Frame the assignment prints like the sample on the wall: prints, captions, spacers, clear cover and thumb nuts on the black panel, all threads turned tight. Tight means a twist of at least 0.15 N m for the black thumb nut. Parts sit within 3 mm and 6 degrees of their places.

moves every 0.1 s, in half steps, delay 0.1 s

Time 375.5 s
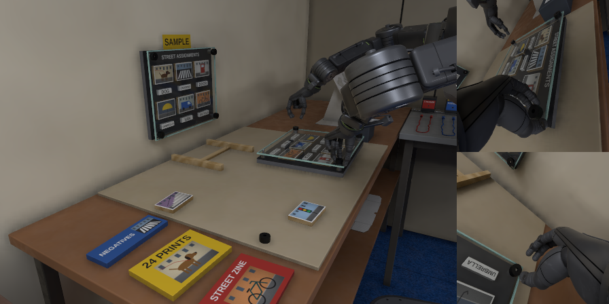C519 R567575569500600500422500563026t512520604i520558605m505559605r492534555l482533550e654506578 L581586472500600499521499402023t515480604i520445605m505443604r492464547l482465543e563520381

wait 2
Lm500502500
Le508526490
Lm500503499e517546484
Le523562479
Le520552482
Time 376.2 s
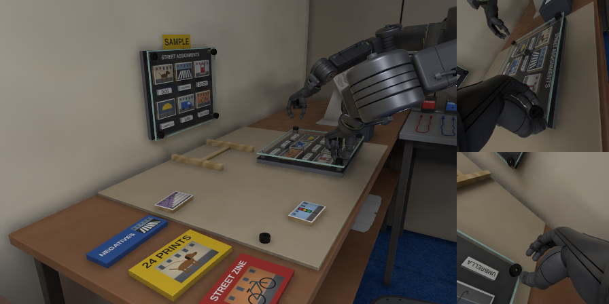C519 R567576569500600499422500563026t512520604i520558605m505559605r492534555l482533550e654506578 L581586473500600499521499402022t515480604i520446605m505444605r492464547l482465543e565525379

hold
hold
hold
hold
L500500500m499503499
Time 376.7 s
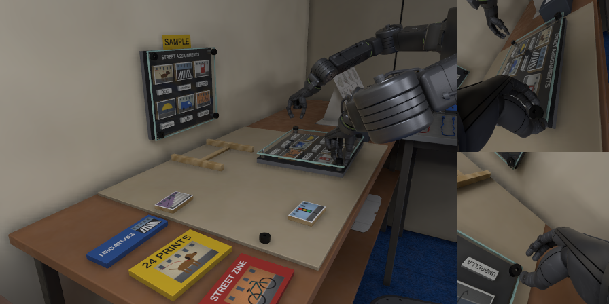C519 R567576569500600499422500563026t512520604i520558605m505559605r492534555l482533550e654506578 L581586473500600499521499402022t515480604i520446605m505444605r492464547l482465543e567529378

Lt498498500i500498501m500501500r500502509l501503507
Lt498496500m500499500
Lt498495500
Lt499496500l500500502
Li499503499m500501500
Lt501493498i499506498m500505499r500500499l500499499
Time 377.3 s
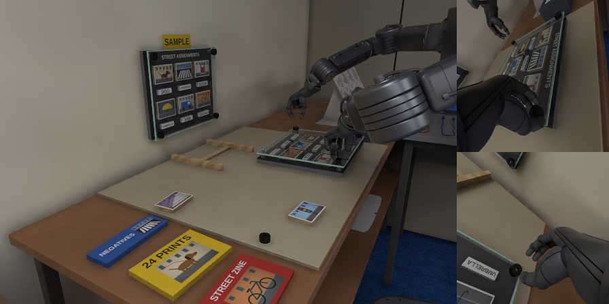C519 R567575569500600500422500563026t512520604i520558605m505559605r492534555l482533550e654506578 L581586473500600499521499402018t513475604i520445605m505444605r492466556l482467550e567529378

Lt501487496i499509498m500507498r500500497l501500498
Lt501490497i499506499l501500498
L502498499502506499500t501490497l501500498
L502500499500538500500t501489496i499506498m500506498r500500498l500500498
L501500497500572500500t501488496r500500498l500500498
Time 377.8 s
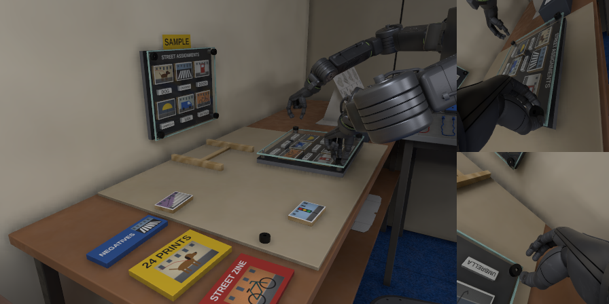C519 R567575569500600500422500563026t512520604i520558605m505559605r492534555l482533550e654506578 L581586473500600500516500401014t513474604i519448605m505446604r492466552l483467547e566528378

L501498497500586500500r500500498l500500498
L499496498502586499500t500487496i499506498m500506498r500500498l500500498
L500496500502582499500t501486496i499507498m500507498r500500498
L500498500502582499500t501484495i499508498m500508498r500500498l500499498
L500498500502592499500r500499498
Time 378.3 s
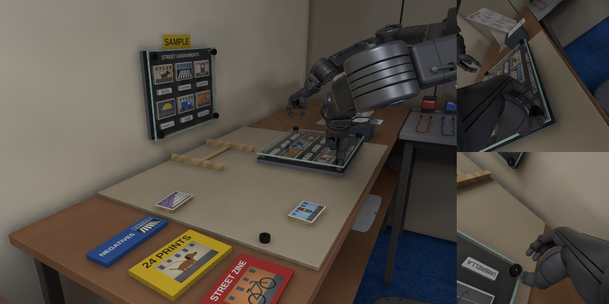C519 R567575569500600500422500563026t512520604i520558605m505559605r492534555l482533550e654506578 L580586473500600499458499409014t514474604i519448605m505447605r492467549l482467544e562518383

L500498500502606499500m500507497
L500498500502616499500l500499499
L502498499501622497500t499486495r499499499
L503498501501624497500e494506599
L503498501499618498500t499490497i499505498m500505498e493476611
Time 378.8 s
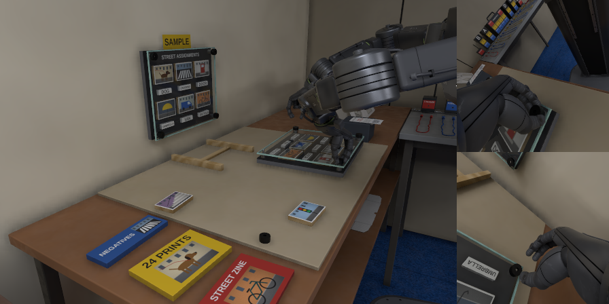C519 R567575569500600500422500563026t512520604i520558605m505559605r492534555l482533550e654506577 L580586473500600500406500465013t514474604i520448605m505447605r492465547l482465543e561521397

L503496501500586500500t500496499i500502499m500502499r501500500e494462588
L503494501500542500500t500499500i500499500m500499500
L504492498500478500500t499501500i500499500m500498500e496478491
L503492497500424500500t498501500i500498500m500497500e496480443
L502494495498388501500t498501499i500498500m500497500
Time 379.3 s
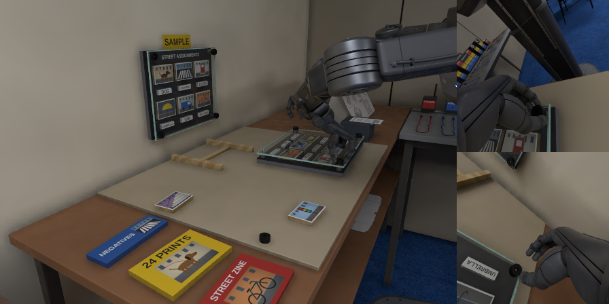C519 R567576569500600499422500563026t512520604i520558605m505559605r492534555l482533550e654506578 L580585473500600500401500483018t515477605i520446605m505445605r493465547l482465543e560515403

L502496495500372500500t499504499i500493500m500494500r499501501l500500501
L503498497500370500500t499507500i500493500r500502503l500501501e503456420
L503498497502372499500t498506500m500496500r499501505l500501504
L504496498504388498500m500498501l500501503e502434475
L508496499504402498500t499501500l501502503e503472472
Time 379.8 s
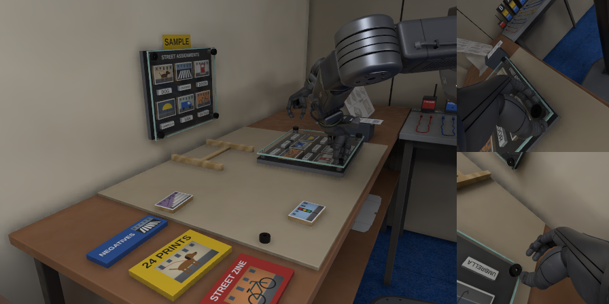C519 R567575569500600500422500563026t512520604i520558605m505559605r492534555l482533550e654506578 L580585473498600498450497413031t513483604i520439605m505439605r492467552l482466546e560506390

L511496500503406497500r500500502l500501504
L510496498503400497500t500497500i500503500m500503500r500500503
L503496501504386500500t500496500i500502500m500502499
L496496502503372503500t500491498i499504499m500505498r500499500l501499499e521612479
L495496502504364505500t499500500i500501500m500501500r500500501l501500500
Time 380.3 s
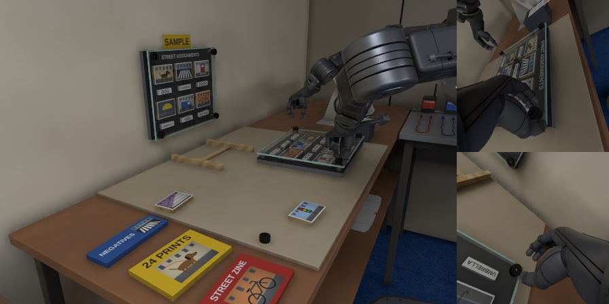C519 R567575569500600500422500563026t512520604i520558605m505559605r492534555l482533550e654507578 L581585472501600498519497402025t513479604i520441605m505441605r492466555l482467550e563519382

L495494502504368505500t500495499i500503499m500503499r500500499e511582550
L496496502504402505500t501491498i500506499m500506499r500500498l500500498
L498496501503444503500t500502501i500499501m500499501r500500501l500500501
Li500497501l500500501
Lt500506502r500500502
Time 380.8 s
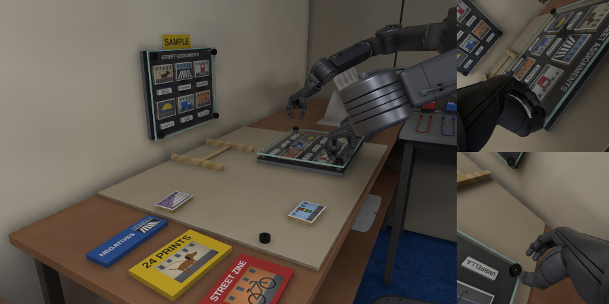C519 R567576569500600499422500563026t512520604i520558605m505559605r492534555l482533550e654506578 L581585473500600500572500431023t513478604i520443605m505442605r492466555l482467550e564530388

Lt500503501m500499500
Lt500501500
L501502497t500493500i500505500m500506500e497492503
L501504497m500505500e496488506
L501506497i500505500m500505500e495486509
Lt500496499i500502500m500502499e496490506
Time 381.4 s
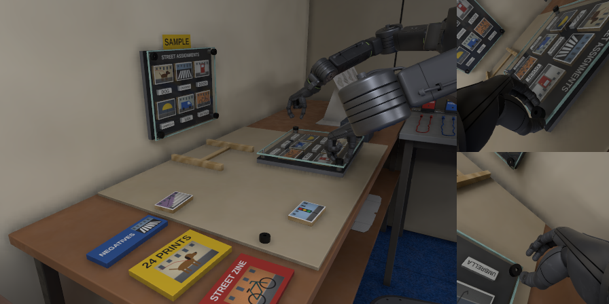C519 R567575569500600500422500563026t512520604i520558605m505559605r492534555l482533550e654506578 L580585473500600500573500431018t513476605i520446605m505445606r492466556l482467550e564529389

L502502499500524500500t501490497i499504499m500505498r500500498l500500499
L501502497500564500500t501484495i499506498m500507497l501500498
L501502497500600500500t501485495r500500497
L503500497500622500500t501484494i499506498m499508497l501500498e487404466
L503500497500628500500t501484494r500500498l500500498
